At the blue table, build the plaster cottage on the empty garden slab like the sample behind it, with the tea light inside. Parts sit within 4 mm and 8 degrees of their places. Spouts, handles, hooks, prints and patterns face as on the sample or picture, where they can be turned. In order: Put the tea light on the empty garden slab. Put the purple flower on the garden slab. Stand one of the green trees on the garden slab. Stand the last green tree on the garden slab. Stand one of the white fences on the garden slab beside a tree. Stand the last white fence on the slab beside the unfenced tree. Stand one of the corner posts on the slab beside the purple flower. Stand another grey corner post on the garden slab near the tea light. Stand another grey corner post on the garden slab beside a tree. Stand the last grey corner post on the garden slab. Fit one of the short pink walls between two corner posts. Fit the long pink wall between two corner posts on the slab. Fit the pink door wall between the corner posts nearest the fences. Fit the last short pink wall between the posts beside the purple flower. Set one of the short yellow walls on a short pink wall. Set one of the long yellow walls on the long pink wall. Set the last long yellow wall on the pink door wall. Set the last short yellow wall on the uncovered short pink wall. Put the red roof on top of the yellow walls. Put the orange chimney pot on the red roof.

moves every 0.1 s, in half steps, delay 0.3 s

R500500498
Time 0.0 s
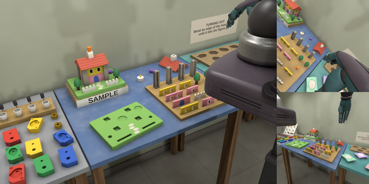C532 R607591519500600500433500574096t515488623i521606624m504606625r487607622l472604602e621477440

hold
Ri501500500r500489501l500498501
Ri502500500m501500500r500458494l502476507
Rm502500500r502437467l506446496
Rm502500500r503451448l507440468
Ri501500500l505464455
Rl501490466
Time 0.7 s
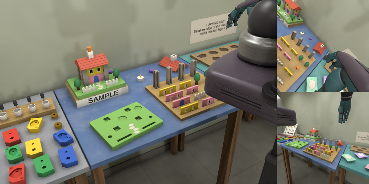C532 R607591519500600500433500574096t515488623i523605624m505606625r487575619l473587608e621477440

Rl500501485
Rr500500498
Rr500501496l500501497 B497496500
Rr500501496 B489486500
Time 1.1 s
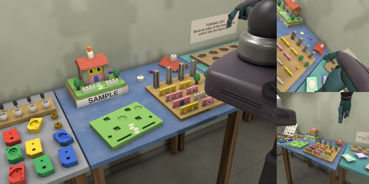C532 R607591519500600500433500574096t515488623i524605624m506606625r490539571l479538564e621477440

R502498500r500500498 B482476500
Rr500500499 B480474500
B485481500
hold
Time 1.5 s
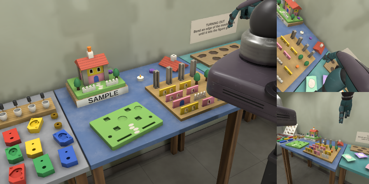C532 R610591520500600500433500574096t515488623i524605624m506606625r490540567l478539560e624477440

hold
hold
hold
hold
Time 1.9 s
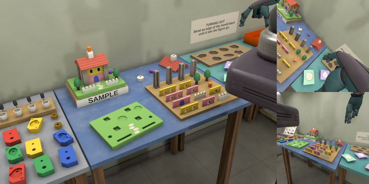C532 R621591520499600500433500574096t515488623i524605624m506606625r490540566l478539559e634477441

hold
hold
hold
R492502500t500504501i500494501m500495500
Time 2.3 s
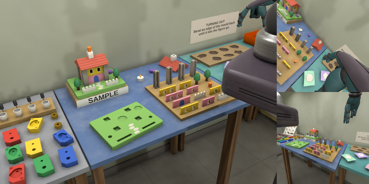C532 R619591520500600500433500574096t515488623i524605624m506606625r490540566l478539559e633477441

R482506505t500512501i500485501m500488500e492500512
R466514509t500512501i500486501m500488500e487502524
R448522515t500513500i500489500m500488500
R427534522500498500500t500512500i500491500m500488500
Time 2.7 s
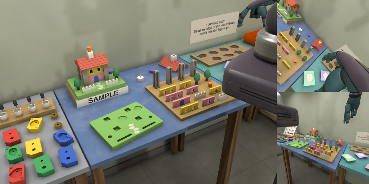C532 R618591520500600500433500574096t515491624i524601625m506603625r490540566l478539559e634477441

R409542527t500506500i500497500m500494500
R393548531500498500500t500505500i500496500m500495500
R385552533500498500500t500504500i500498500m500498500
R381554535t501515499i500493499m500493499r500501498l501500498
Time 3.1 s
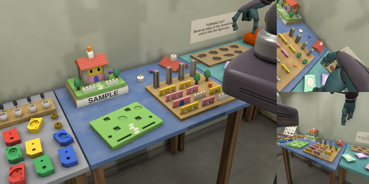C532 R610595523500600500433500574063t515507624i524585626m506586625r490540566l478539559e632478445

R379554535502498500500t500505500i500498500m500497500r500500499l501500500
R379554535502498500500t500497500i500501500m501500500r500500501
R379552535502496500500m500502500r500500501l500500501
R379554535
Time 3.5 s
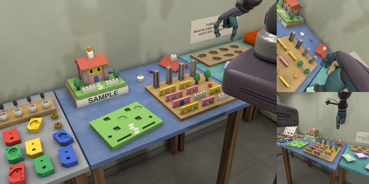C532 R591604529500600499432500573048t516517624i524580625m506581625r490540565l479539558e632483458

R379554535
R379554535502498500500
R379554535
R381554535500498500500
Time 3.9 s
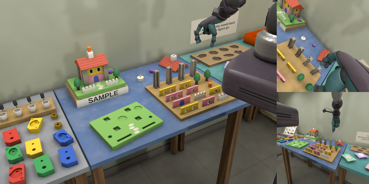C532 R571613536500600499431500572056t515511624i524582625m506582625r490540566l479539559e626491473

R381554533500498500500
R381552533
R379552533502498500500
R379552535502496500500
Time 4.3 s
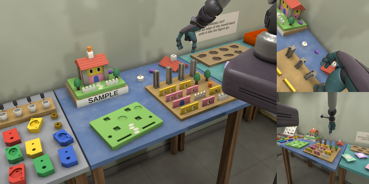C532 R551623542500600499430501571056t515511624i524582625m506582625r490540566l479539559e613499486

R381554535
R381554535
R383554533502498502500
R387556533
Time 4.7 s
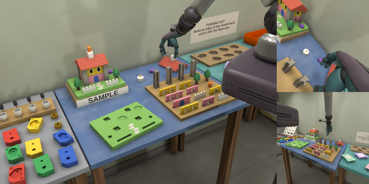C532 R531632548500600499429501570056t515511624i524582625m506582625r490540566l479539559e594508493

R395558531502498500500
R403562529e379586479
R411564525502498500500e391594477
R429564520e417594482
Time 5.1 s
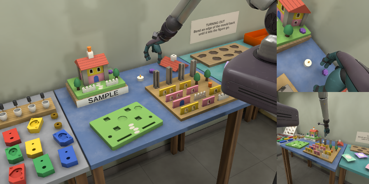C532 R512641554500600499428500569056t515511624i524582625m506582625r490540566l479539559e573519495

R448560513e442586488
R470548507
R486536502
R496520500
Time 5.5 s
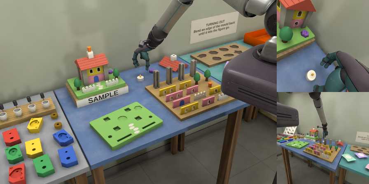C532 R498652559500600500427501569056t515511624i524582625m506582625r490540566l479539559e554534492

hold
hold
hold
R502498500
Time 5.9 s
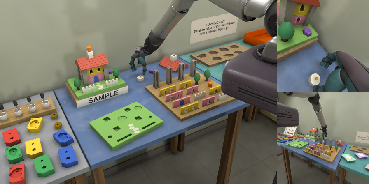C532 R495658559500600500427500569056t515511624i524582625m506582625r490540566l479539559e550542491

hold
R504500500
R506506500
R508514500
R508526500500498500500
R508536498
R506540498
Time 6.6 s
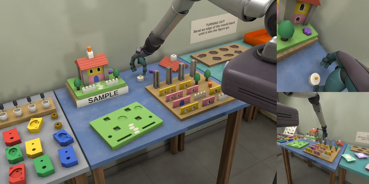C532 R495659560500600500427500569056t515511624i524582625m506582625r490540566l479539559e550543492

R504536498
R502528498
R502518498
hold
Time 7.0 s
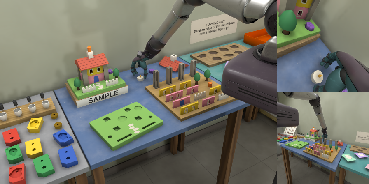C532 R496665560500600500427500568056t515511624i524582625m506582625r490540566l479539559e551548493

hold
hold
hold
hold
